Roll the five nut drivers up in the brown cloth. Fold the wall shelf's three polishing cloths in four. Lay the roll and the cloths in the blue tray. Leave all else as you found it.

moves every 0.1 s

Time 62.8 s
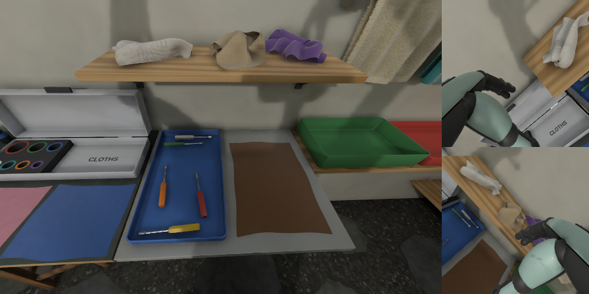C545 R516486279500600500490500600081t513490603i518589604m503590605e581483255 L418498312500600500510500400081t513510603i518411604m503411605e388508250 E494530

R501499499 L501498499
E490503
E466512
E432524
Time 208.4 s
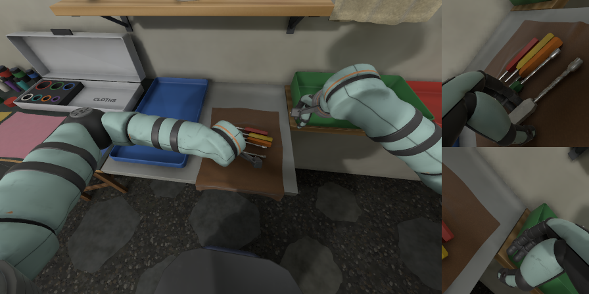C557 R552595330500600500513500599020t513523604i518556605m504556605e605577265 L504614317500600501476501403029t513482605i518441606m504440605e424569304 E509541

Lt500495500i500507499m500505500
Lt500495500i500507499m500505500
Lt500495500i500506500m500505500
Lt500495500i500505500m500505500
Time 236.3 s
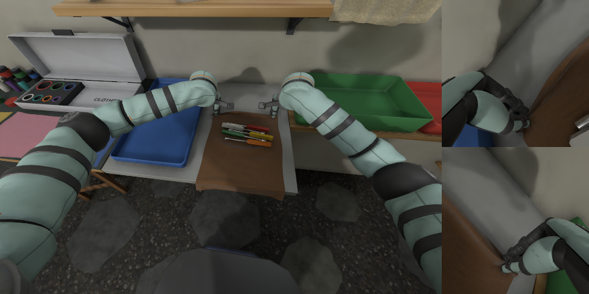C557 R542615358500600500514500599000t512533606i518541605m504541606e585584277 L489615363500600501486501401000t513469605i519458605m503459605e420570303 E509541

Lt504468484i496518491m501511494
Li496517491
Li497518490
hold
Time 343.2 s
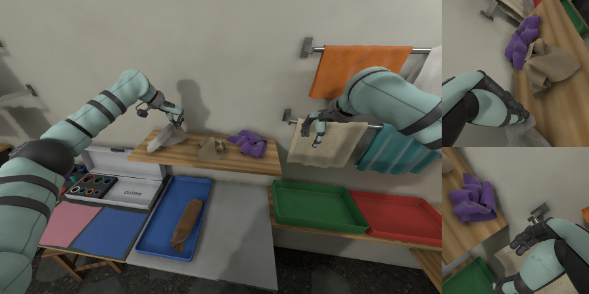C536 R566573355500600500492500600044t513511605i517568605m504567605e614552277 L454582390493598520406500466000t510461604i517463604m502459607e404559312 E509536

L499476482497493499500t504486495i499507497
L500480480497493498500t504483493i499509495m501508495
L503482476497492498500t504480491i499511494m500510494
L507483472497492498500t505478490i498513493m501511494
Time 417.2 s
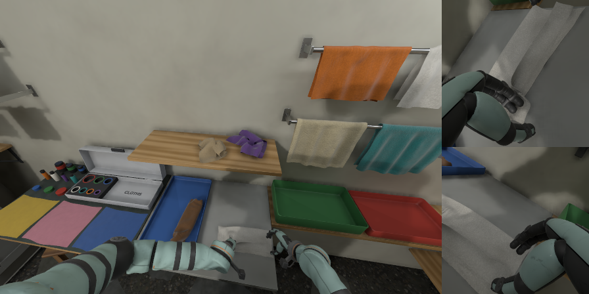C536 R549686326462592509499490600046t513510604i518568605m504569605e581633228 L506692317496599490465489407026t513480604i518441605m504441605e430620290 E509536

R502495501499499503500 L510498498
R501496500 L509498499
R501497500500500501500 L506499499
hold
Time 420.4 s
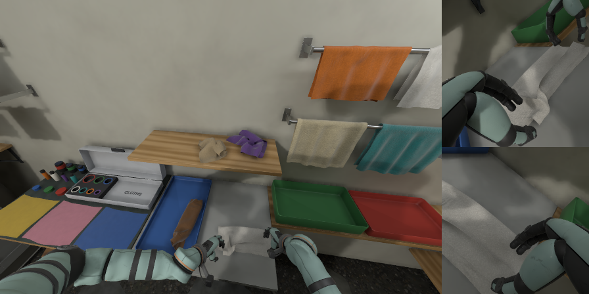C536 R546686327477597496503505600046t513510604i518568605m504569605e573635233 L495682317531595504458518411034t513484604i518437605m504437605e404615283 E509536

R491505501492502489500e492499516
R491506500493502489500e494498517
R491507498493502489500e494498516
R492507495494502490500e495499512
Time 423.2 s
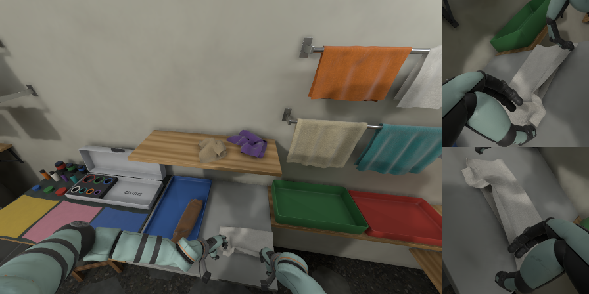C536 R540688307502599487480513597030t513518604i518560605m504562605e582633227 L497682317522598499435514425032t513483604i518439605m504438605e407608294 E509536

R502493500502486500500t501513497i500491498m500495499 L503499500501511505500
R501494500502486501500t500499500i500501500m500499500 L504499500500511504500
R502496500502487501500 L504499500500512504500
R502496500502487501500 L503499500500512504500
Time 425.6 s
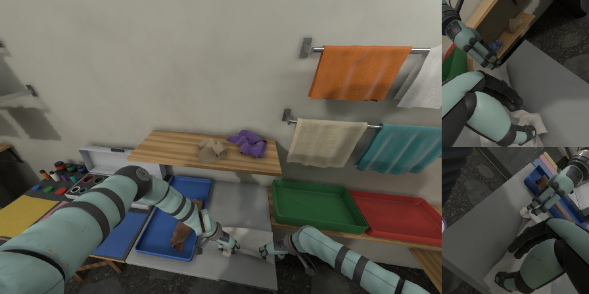C536 R546686313500600500402500522030t513518604i518561605m504561605e604612255 L503686320500600500401500513032t513483604i518439605m504438605e440582318 E509536

L499498499
hold
hold
R500496499500501500500 L500499499500500498500t500495500i500505500m500504500
R501494499499502500500 L500499499499500495500
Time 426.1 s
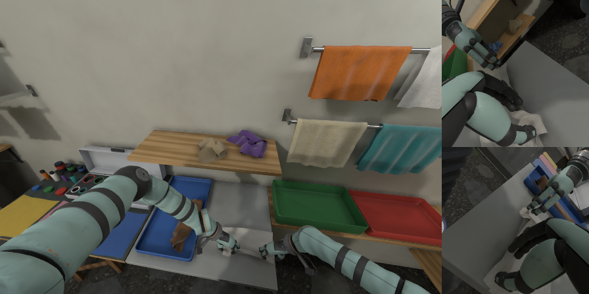C536 R546686313500600500402500522030t513518604i518561605m504561605e605612255 L503686320500600500401500513031t513483604i518439605m504438605e439583317 E509536

R503492500498504500500 L499499499499500493500t500495500i500506500m500504500
R504489501498505500500 L499500499499500491500t500496500i500505500m500504500
R504487501498506501500 L499502499499500489500t500496500m500504500
R505487500498507501500 L499503499498499488500m500504500
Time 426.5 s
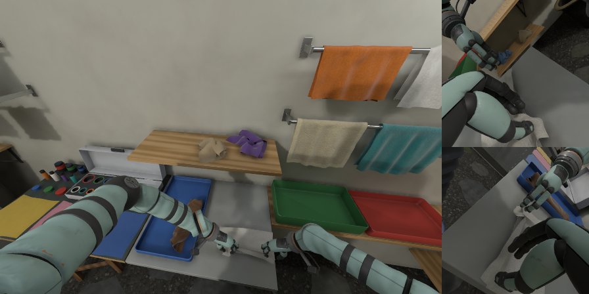C536 R548682314499600497404500529030t513518604i518561605m504561605e607610254 L504687320514599498402514513018t513476604i518447606m504445605e431590314 E509536

R505487500498507501500 L499503500498499487500t500494499i500505499m500501500
R505487501498506501500 L499505500499500487500t500499500i500500499m500501500
R505487501498506500500 L498506500499500490500i500499500m500501500
R504488500498505500500 L498507499499500493500
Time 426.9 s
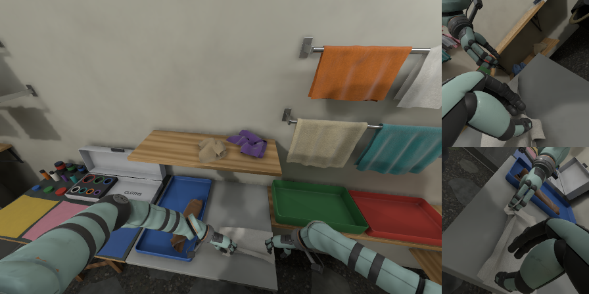C536 R550677314498600494407500538030t513518604i518561605m504561605e611607253 L504689320530595496405530512013t513473604i518449605m504446605e426600308 E509536

R504491500498504501500 L499507499
R502494500499503501500 L500506499
R501496500 L500504499
hold
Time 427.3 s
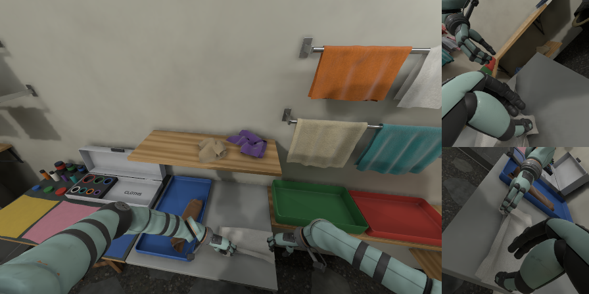C536 R551674314496600492410500543030t513518604i518561605m504561605e612605253 L504692320534594495407534512014t513474604i518447605m504447605e427604305 E509536

hold
hold
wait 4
L498498499
L496499499
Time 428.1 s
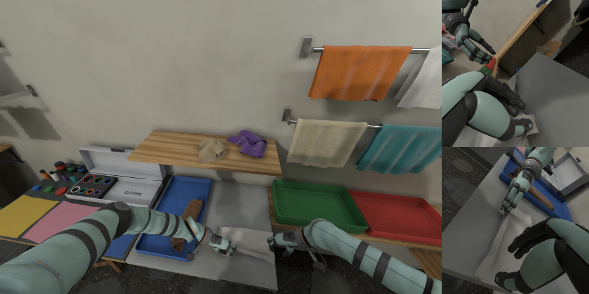C536 R551674315496600492410500543030t513518604i518561605m504561605e612605253 L504692320534594495407534512014t513474604i518447605m504447605e427604305 E509536

L494500499
L493499500
L494499500
L494500499
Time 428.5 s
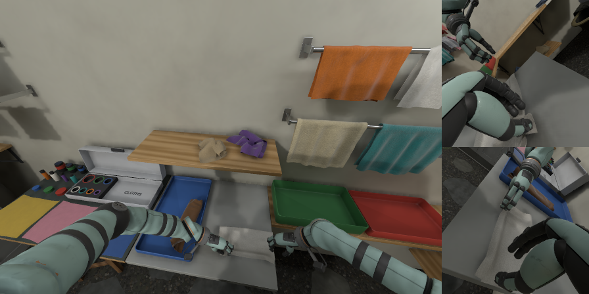C536 R552674315496600492410500543030t513518604i518561605m504561605e612605253 L501693320534594495407534512014t513474604i518447605m504447605e425604305 E509536

L494500500
L494500500
L493500500
L493500499
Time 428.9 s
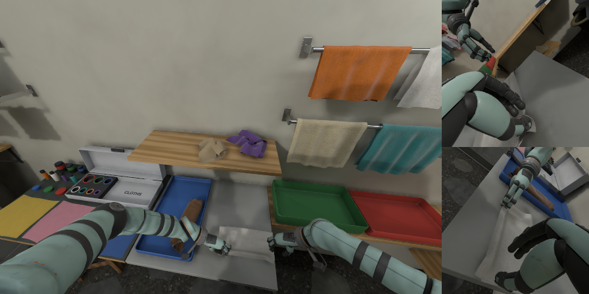C536 R551674315496600492410500543030t513518604i518561605m504561605e612605253 L499693321534594495407534512013t513472604i518447605m504447605e423604305 E509536

L495501499
Lt499503501
hold
Lt499505501
Lt499506501
Lt499507501
hold
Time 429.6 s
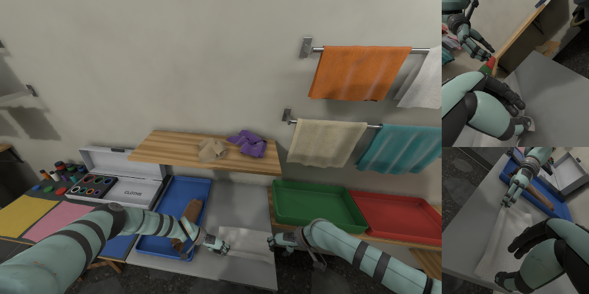C536 R552674315496600492410500543030t513518604i518561605m504561605e612605253 L498693321534594495407534512012t513471604i518447605m504447605e423604305 E509536

R500497499500501500500 L500497500501500501500t499514501i500494500m500494500
R502495499500502500500 L501493500501500503500t499522501i500489500m500489500
R506493498499504500500 L504489500501500505500t500527499i500484500m500486500
R509491498499505501500 L506486501501500507500t501521498m500488500
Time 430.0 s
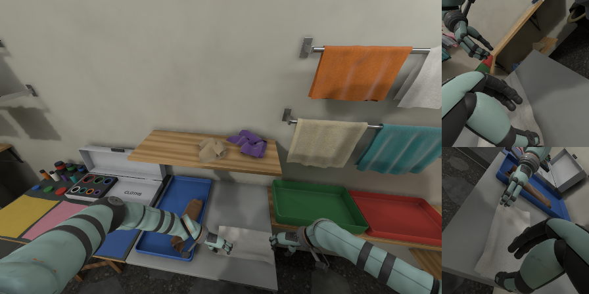C536 R554672314496600491412500547030t513518604i518561605m504561605e614604252 L499690321528596497405528512047t512495604i518434606m504435605e423600307 E509536

R510489498499506501500 L509487502501500508500t501504500
R512488498499507501500 L513490504501500507500t500494501i500498500
R512487498499507501500 L516493506501501506500t500492501
R512487498499508501500 L520495508501501506500
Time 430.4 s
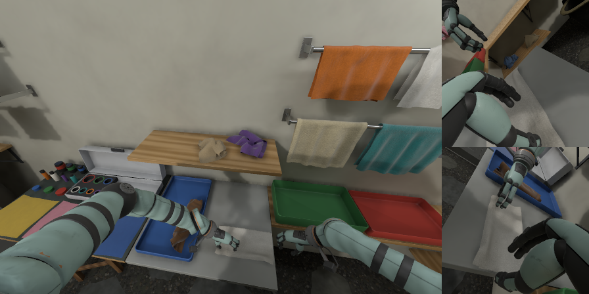C536 R559667314493599491417500556030t513518604i518561605m504561605e618600249 L505687323518598498403518513050t513493605i518430605m504430605e430593313 E509536

R513486498499508501500 L522496509501500506500
R513486498499507501500 L523497509501500506500t500499500
R512487498499507501500 L523497508501501506500
R512487498499508501500 L522497508501501506500
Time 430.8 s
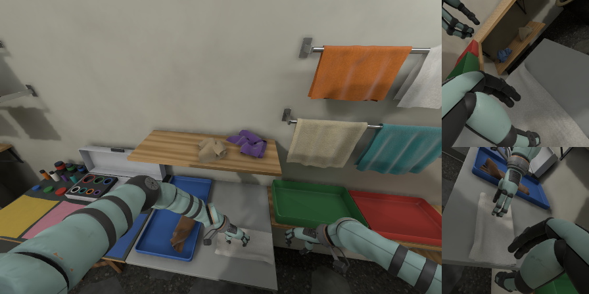C536 R565662313491599490425499566030t513518604i518561605m504561605e621596245 L515687328509600499401509514049t513491605i518430605m504430605e445589315 E509536

R512487497498508501500 L521500508501500506500
R511486497498507501500 L521504508501500505500
R511487498499507501500 L518507506501500504500
R510488499499507501500 L511509503501500503500
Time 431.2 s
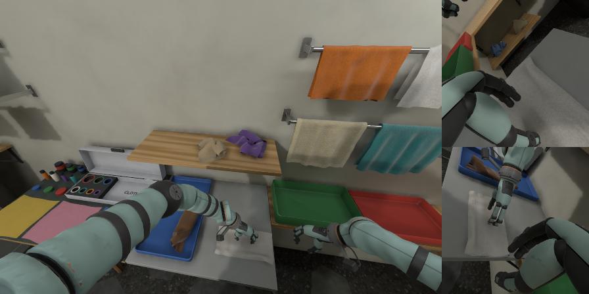C536 R569657313488599489432500573030t513518604i518561605m504561605e625591241 L523689331502600499401502515049t513491605i518430605m504430605e460589312 E509536

R508490498499505500500 L505510501
R505492499500504500500 L500509500e503515490
R502494499500503500500 L499506499501500500500e499511494
R500497499 L498502499e500505497
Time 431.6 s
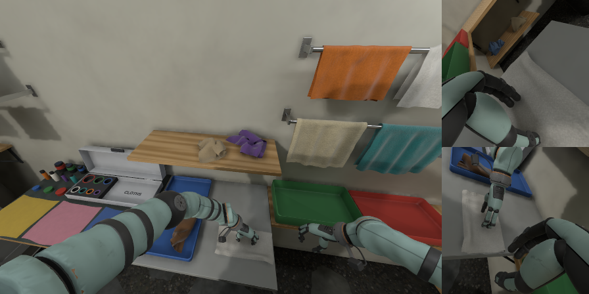C536 R572654312487599489437500578030t513518604i518561605m504561605e626587240 L524693331500600500401500515049t513491605i518430605m504430605e463595308 E509536

hold
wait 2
R499498499
hold
hold
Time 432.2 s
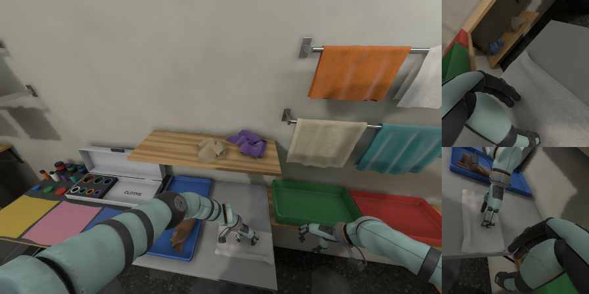C536 R572654312487599489437500578030t513518604i518561605m504561605e626588239 L524693332500600500401500515049t513491605i518430605m504430605e463595308 E509536

hold
R498498499
L498498500
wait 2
L499499499
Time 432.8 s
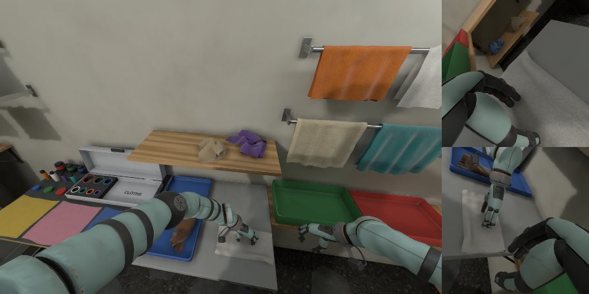C536 R572654312487599489437500577030t513518604i518561605m504561605e626588240 L524693332500600500401500515049t513491605i518430605m504430605e463595308 E509536

hold
L499500499
L499501499
L499501498
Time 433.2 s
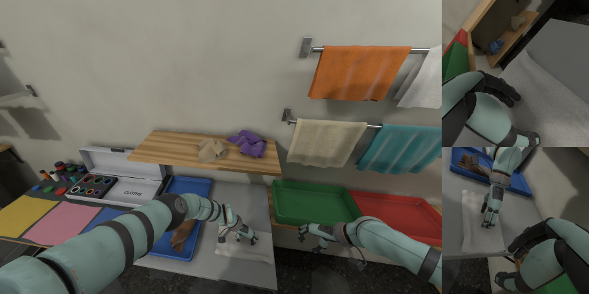C536 R572654312487599489437500578030t513518604i518561605m504561605e626588240 L524694332500600500401500515049t513491605i518430605m504430605e463596307 E509536

L499501498
hold
R499499500
Lm500500501
Lt500499500
hold
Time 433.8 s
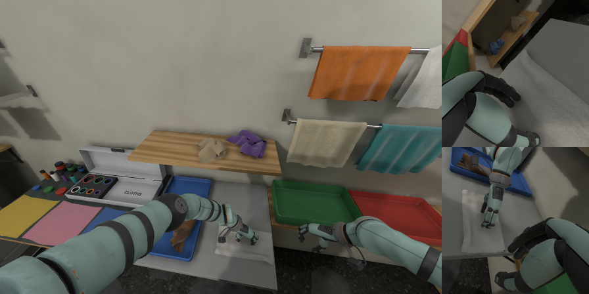C536 R572654313487599489437500578030t513518604i518561605m504561605e626588240 L524694332500600500401500515049t513492605i518431605m504430605e464596307 E509536

hold
Lt500495500i500505500m500505500
hold
Li500505500m500505500
Lt500495500i500505500m500505500
Li500505500m500505500
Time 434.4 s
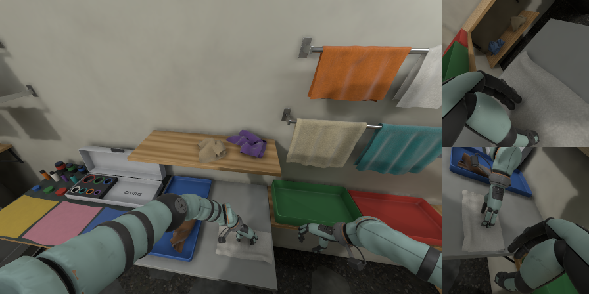C536 R572654313487599489437500578030t513518604i518561605m504561605e626588240 L524694332500600500401500515042t512489605i518435605m504435605e463596307 E509536

Lt500496500i500505500m500505500
Lt500495500i500505500m500505500
Li500505500m500505500
Lt500495500i500505500m500505500
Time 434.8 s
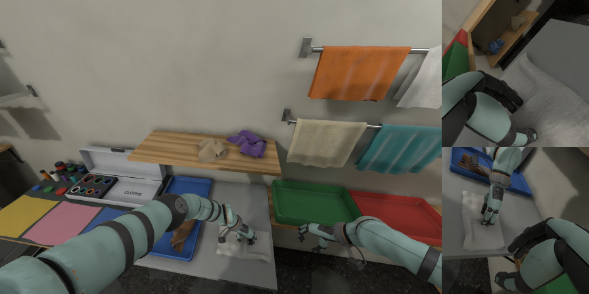C536 R572654313487599489437500578030t513518604i518561605m504561605e626588240 L524694332500600500401500515033t512486605i518440605m504441605e464596307 E509536

Lt501495500i500505500m500505500
Lt501494500i500505500m500505500
Lt500494500i500505500m500505500
L499500499t500494500i500505500m500505500
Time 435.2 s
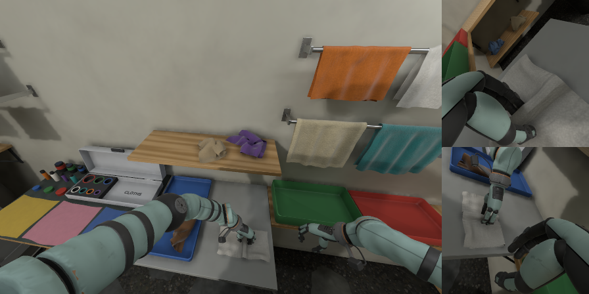C536 R572654313487599489437500578030t513518604i518561605m504561605e626588240 L524694332500600500401500515022t512482605i518446605m504448605e464596307 E509536

Lt500493500i500505500m500505500
L499501499t500493500i500506500m500505500
L499501498t500493500i500506500m500505500
Lt500492500i500506500m500505500
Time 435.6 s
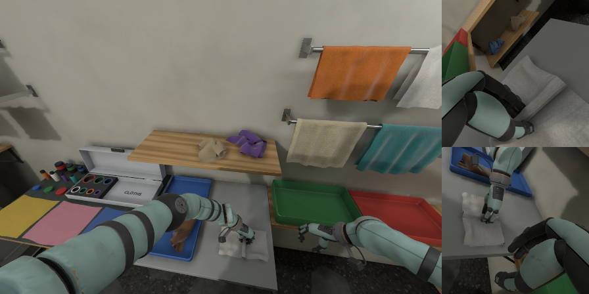C536 R572654313487599489437500578030t513518604i518561605m504561605e626588240 L524694332500600500401500515012t512477605i518451606m504453605e464596307 E509536

Lt501495499i500507499m500506499
Lt501497499i500507499m500506500
L499501498i500507498m500506500
Lt501490498i499504499m500501499
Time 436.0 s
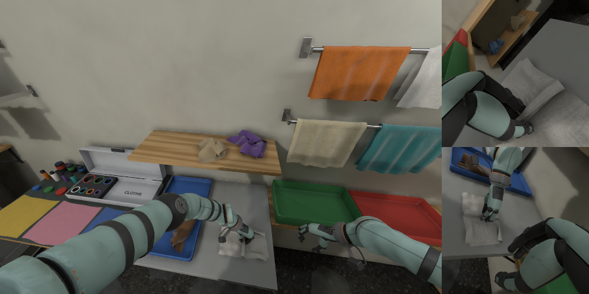C536 R572654313487599489437500578030t513518604i518561605m504561605e626588240 L524694332500600500401500515007t512476605i518456606m503458606e464596307 E509536

Lt502478494i498510496m500504497
Lt504469488i498515492m501506495
Lt505468485i498519490m501509495
Lt505469485
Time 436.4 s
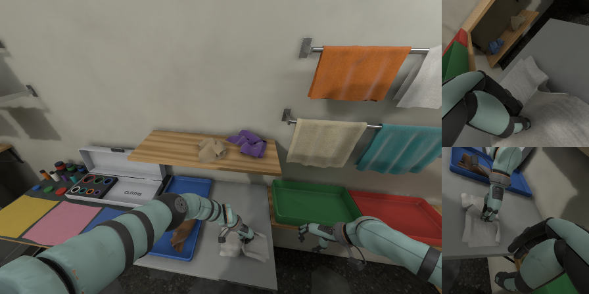C536 R572654313487599489437500578030t513518604i518561605m504561605e626588240 L524694332500600500401500515000t512471605i517458605m504459605e463596307 E509536

hold
L499501499
Li497520489m502511494
hold
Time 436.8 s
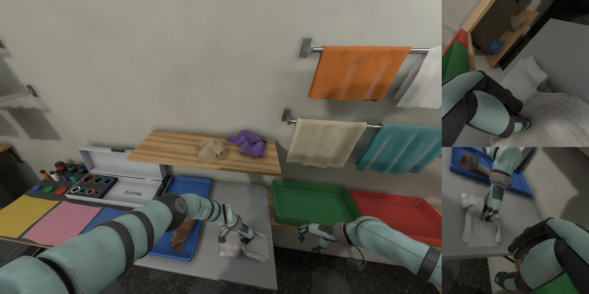C536 R572654313487599489437500578030t513518604i518561605m504561605e626588240 L524694332500600500401500515000t512471605i518458605m503459605e464596307 E509536

Lt505469485
hold
hold
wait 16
L499496499
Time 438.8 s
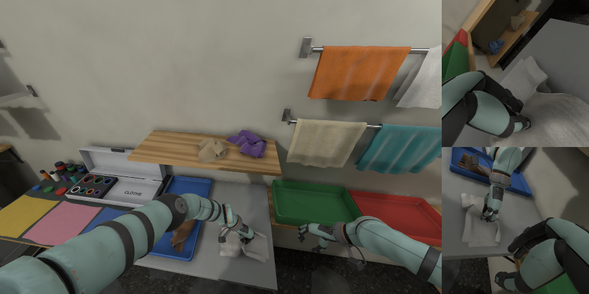C536 R572654313487599489437500578030t513518604i518561605m504561605e626588240 L524694332500600500401500515000t512471605i518458605m502459605e464596307 E509536

L499492498
L499488498
L498484499m503511494
L499480499i497520489
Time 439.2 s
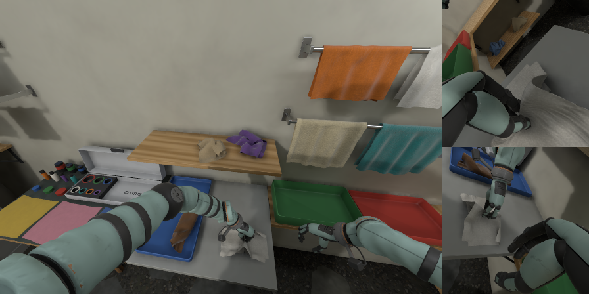C536 R572654312487599489437500578030t513518604i518561605m504561605e626588239 L524689332500600500401500515000t512471605i518459605m502459606e461591311 E509536

L499478498
L499478499
L499479499499500500500
L499479499
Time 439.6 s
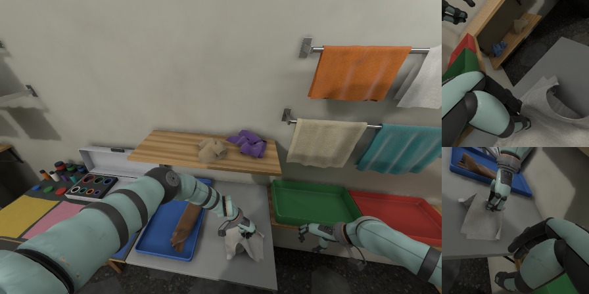C536 R572654312487599489437500578030t513518604i518561605m504561605e626588240 L524680331500600500401500515000t512471605i518459605m503459606e459581315 E509536

L499478499
L498478500
L498479499
L497479499
